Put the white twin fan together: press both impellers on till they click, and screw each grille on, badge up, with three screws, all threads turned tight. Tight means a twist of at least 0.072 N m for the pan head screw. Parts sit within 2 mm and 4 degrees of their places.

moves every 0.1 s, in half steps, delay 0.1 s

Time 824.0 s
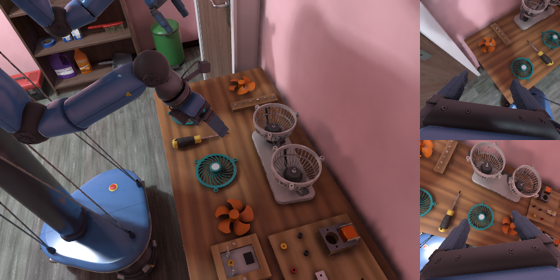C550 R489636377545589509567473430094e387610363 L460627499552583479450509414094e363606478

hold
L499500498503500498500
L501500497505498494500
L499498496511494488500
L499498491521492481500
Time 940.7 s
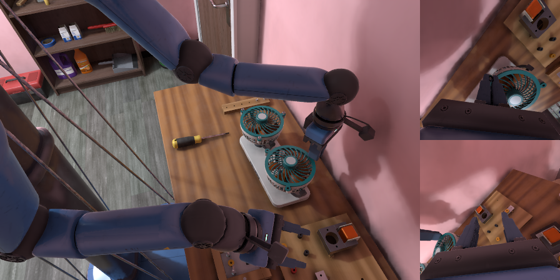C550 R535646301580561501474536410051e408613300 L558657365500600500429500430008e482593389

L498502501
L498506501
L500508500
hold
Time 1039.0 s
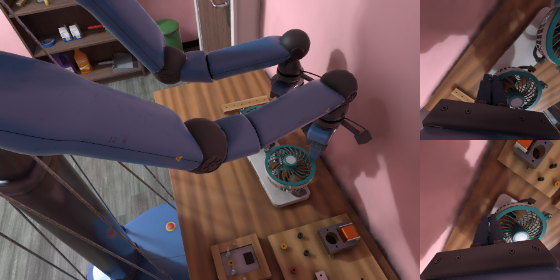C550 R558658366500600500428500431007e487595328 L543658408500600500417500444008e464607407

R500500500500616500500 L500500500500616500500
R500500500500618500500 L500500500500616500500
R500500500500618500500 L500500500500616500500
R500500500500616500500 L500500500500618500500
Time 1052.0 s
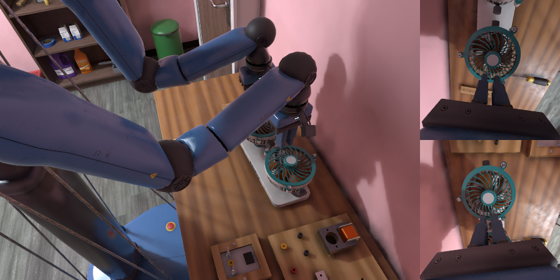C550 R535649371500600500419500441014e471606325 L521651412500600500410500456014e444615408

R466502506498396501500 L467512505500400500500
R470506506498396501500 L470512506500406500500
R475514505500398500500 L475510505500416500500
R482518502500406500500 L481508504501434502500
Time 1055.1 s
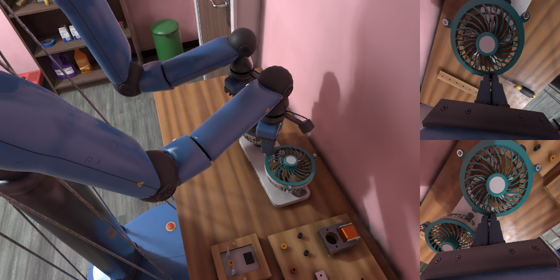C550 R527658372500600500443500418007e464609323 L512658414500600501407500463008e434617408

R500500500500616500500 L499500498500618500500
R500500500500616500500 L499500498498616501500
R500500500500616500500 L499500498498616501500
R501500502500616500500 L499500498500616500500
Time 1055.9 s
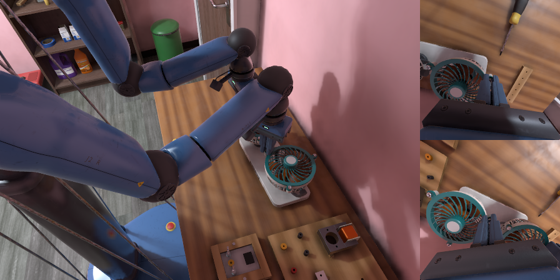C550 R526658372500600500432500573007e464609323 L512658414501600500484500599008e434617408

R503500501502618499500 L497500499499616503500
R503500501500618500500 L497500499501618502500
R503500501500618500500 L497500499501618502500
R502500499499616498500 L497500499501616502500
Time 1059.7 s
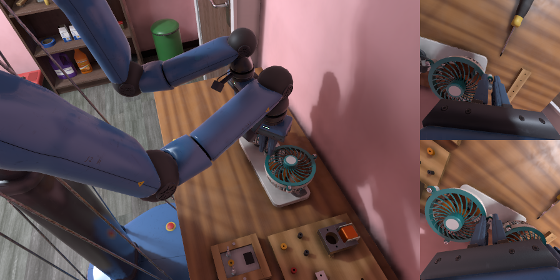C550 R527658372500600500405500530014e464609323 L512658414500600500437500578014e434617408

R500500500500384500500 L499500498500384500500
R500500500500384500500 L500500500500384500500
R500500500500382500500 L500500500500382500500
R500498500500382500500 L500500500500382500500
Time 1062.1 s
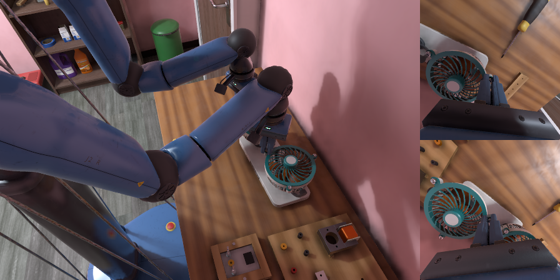C550 R526658372500600500418500557007e464609323 L512658414501600500463500593008e434617408

R501500502502618499500 L497500499501616502500
R503500501500616500500 L497500499500618500500
R503500501500616500500 L498500501500618500500
R503500501502618499500 L498500501501616502500
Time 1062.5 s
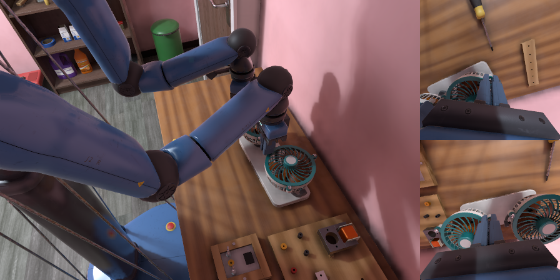C550 R526658372499600500492500600007e464609323 L512658414501600500549500587008e434617408

R503500501501618497500 L498500501501616502500
R502500499499618498500 L498500501501618502500
R502500499500618500500 L498500501501618502500
R502500499500616500500 L498500501500616500500
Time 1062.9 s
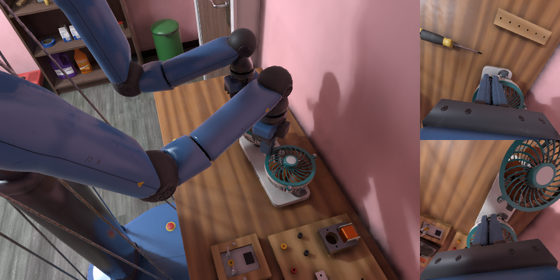C550 R526658372500600500574500568007e464609323 L512658414500600500599500516008e434617408

R502500499500616500500 L498500501500616500500
R502500499499618498500 L498500501500616500500
R502500499499618498500 L498500501500618500500
R502500499500616500500 L498500501502618499500
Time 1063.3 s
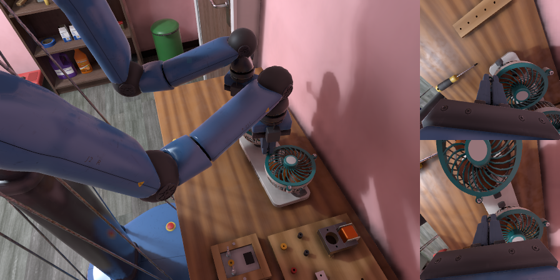C550 R527658372500600500599500485007e464609323 L512658414500600500574500433008e434617408

R502500499500608500510 L498500501502608499510
R501500497500568500507 L500500500500566500506
L500500500501522502500
R500500500499504498500 L500498500500504500500
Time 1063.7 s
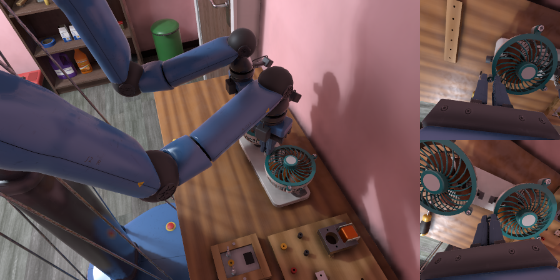C550 R527658372500600500578500438007e464609323 L512658414500600500531500405018e434617408

hold
L499500498
hold
hold
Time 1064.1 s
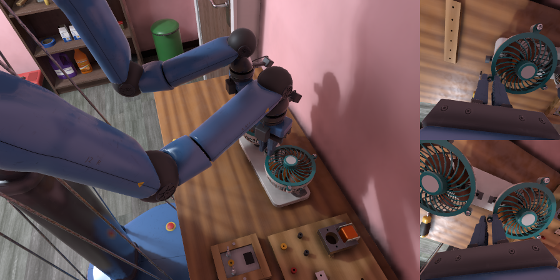C550 R527658372501600500578500437014e464609323 L512658414500600500530500405014e434617408

hold
R499500498500450500500 L500500500500450500500
R499500498500400500500 L500500500500400500500
R500498500500384500500 L500498500500384500500
R500498500500384500500 L500498500500384500500
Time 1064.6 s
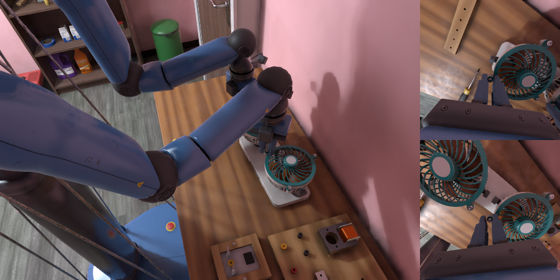C550 R527658372501600500598499481014e464609323 L512658414500600500571500430014e434617408

R500500500500382500500 L500500500500384500500
R500500500498382501500 L500500500500382500500
R500500500498384501500 L500500500500382500500
R500500500500384500500 L500500500500384500500
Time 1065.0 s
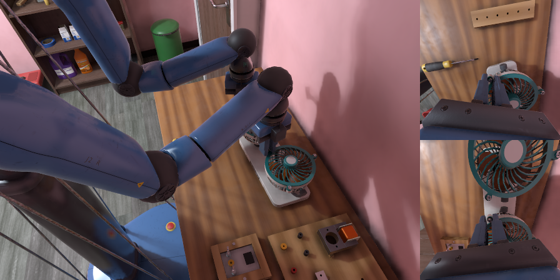C550 R527658372500600500576500565014e464609323 L512658414500600500599500512014e434617408

R500500500500382500500 L500500500500384500500
R500498500500382500500 L500498500500384500500
R500498500500382500500 L500498500498382501500
R500500500500384500500 L500500500500382500500
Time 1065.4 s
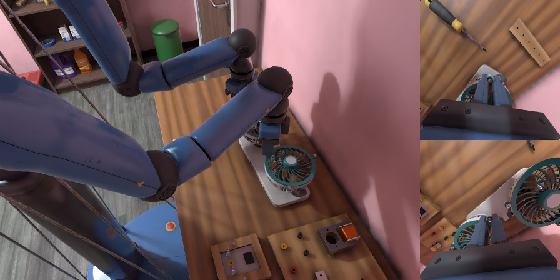C550 R527658372500600500497500600014e464609323 L512658414500600500553500585014e434617408

R500500500500384500500 L500500500500382500500
R500500500500384500500 L497500499500384500500
R499498498500384500500 L498500501500384500500
R497498499500382500500 L500500500500384500500
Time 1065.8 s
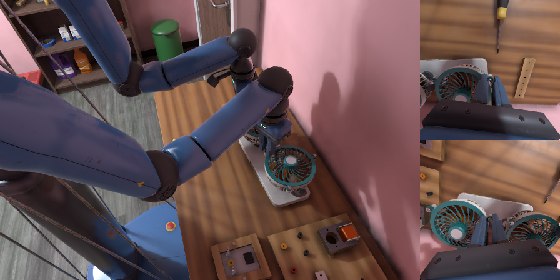C550 R527658372500600500420500560014e464609323 L512658414500600500467500594014e434617408

R498500501500382500500 L500498500500382500500
R500500500499384498500 L499498498500382500500
R500500500499384498500 L500500500500384500500
R500500500500382500500 L500500500500384500500
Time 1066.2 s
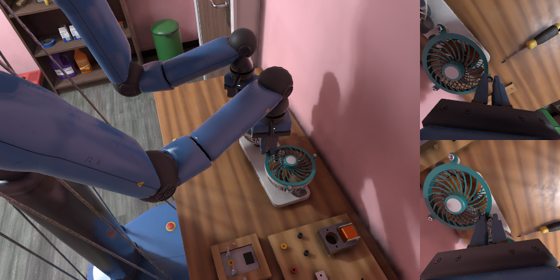C550 R527658372500600500403500475014e464609323 L512658414500600500406500533014e434617408

R500500500500382500500 L500500500500382500500
R500498500500384500500 L500500500500382500500
R500498500500384500500 L500500500502384499500
R500500500500384500486 L500498500502384499486
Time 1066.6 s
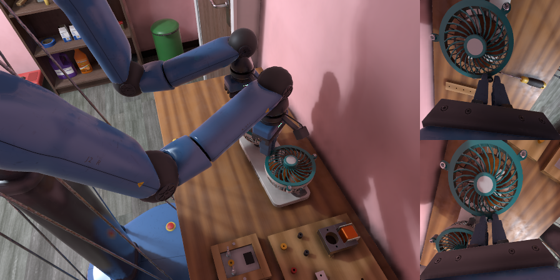C550 R527658372500600500459500409014e464609323 L512658414500600500416500446014e434617408

R500500500500384500500 L499498498500384500500
R500500500500392500500 L500500500500392500500
R500498500500432500500 L500500500500432500500
R500498500500484500500 L500500500500484500500
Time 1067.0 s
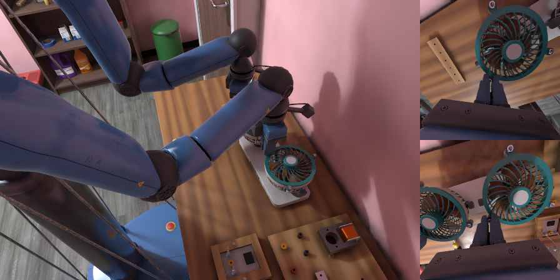C550 R527658372500600500538500408008e464609323 L512658414500600500481500402007e434617408

R500498500500546500500 L500500500500546500500
R500498500500594500500 L500500500500594500500
R500500500500614500500 L500500500499614498500
R500500500499616498500 L500500500499618498500
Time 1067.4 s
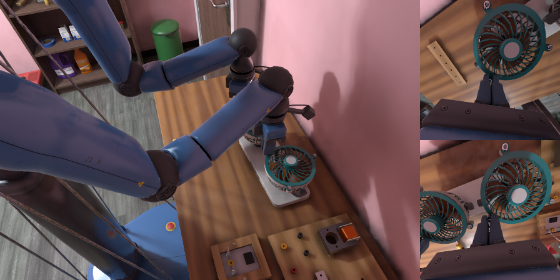C550 R527658372500600500495500400008e464609323 L512658414500600500441500419007e434617408

R500500500499616498500 L500500500500618500500
R500498500500618500500 L500500500500616500500
R500498500500618500500 L500500500500616500500
R500498500500616500500 L500500500500618500500
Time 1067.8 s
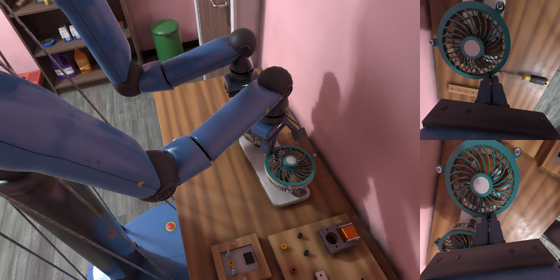C550 R527658372500600500419500441008e464609323 L512658414500600500400500495007e434617408

R501498502502616499500 L500500500500618500500
R501498502502618499500 L500500500500616500500
R501498502500618500500 L500500500500616500500
R501498502500616500500 L500500500500616500500
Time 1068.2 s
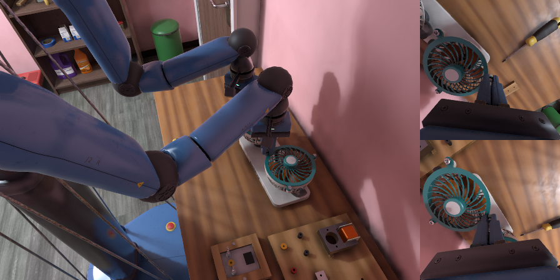C550 R526658372500600500404500527008e464609323 L512658414500600500434500575007e434617408

R501498502502616499500 L498500501500618500500
R501498502502618499500 L498500501500618500500
R503498501500618500500 L498500501500616500500
R503498501500616500500 L498500501500616500500
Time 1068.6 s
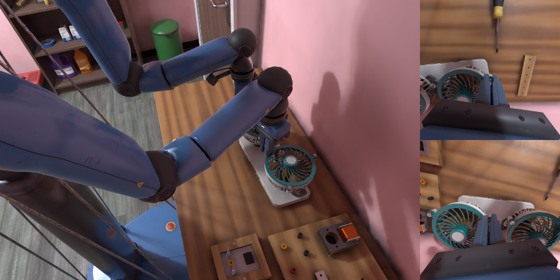C550 R526658372500600500461500592008e464609323 L512658414500600500518500598007e434617408

R503498501499616498500 L498500501501616502500
R503498501499618498500 L498500501501618502500
R502498499502618499500 L498500501500618500500
R502498499501616497500 L498500501500616500500
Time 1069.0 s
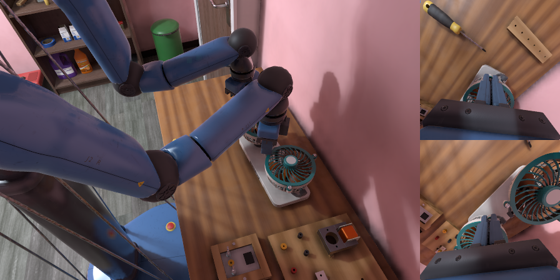C550 R526658372500600500547500588007e464609323 L512658414500600500588500547007e434617408

R502500499499616498500 L498500501502616499500
R502500499500618500500 L498500501502618499500
R502500499500618500500 L498500501500618500500
R502500499500616500500 L498500501500616500500
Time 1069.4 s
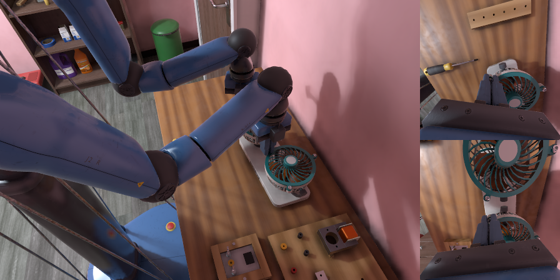C550 R527658372500600500598500518007e464609323 L512658414500600500592500461007e434617408

R502500499500616500500 L500500500500616500500
R502500499500610500510 L500500500500608500510
R500500500500568500507 L500500500500568500507
R500500500500524500500
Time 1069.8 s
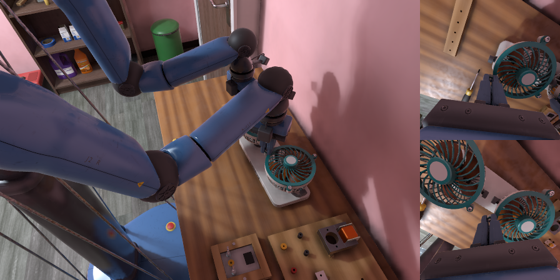C550 R527658372500600500581500441007e464609323 L512658414500600500535500406007e434617408

L500500500500504500500
hold
hold
hold
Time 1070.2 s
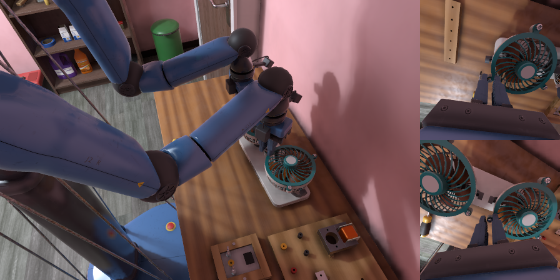C550 R527658372500600500578500437014e464609323 L512658414500600500530500405014e434617408

hold
R499498498499450498500 L500500500500450500500
R500498500499400498500 L500500500500400500500
R500500500500384500500 L498500501501384502500
R500500500500384500500 L498500501501384502500
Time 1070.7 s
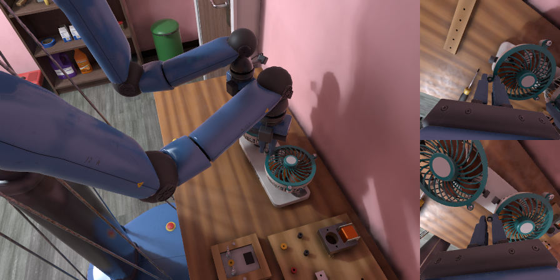C550 R527658372501600500598499481014e464609323 L512658414500600500571500430014e434617408

R500500500500384500500 L500500500500382500500
R500500500498382501500 L500500500502382499500
R500500500498382501500 L500500500500384500500
R500498500500384500500 L500500500500384500500
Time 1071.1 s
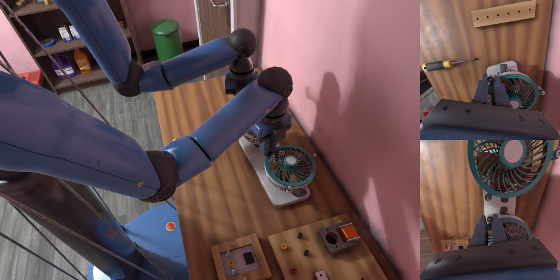C550 R527658372500600500576500565014e464609323 L512658414500600500599500512014e434617408

R500498500500384500500 L500500500500382500500
R500500500500382500500 L500498500500382500500
R500500500500382500500 L500498500500382500500
R499500498500384500500 L500500500500384500500
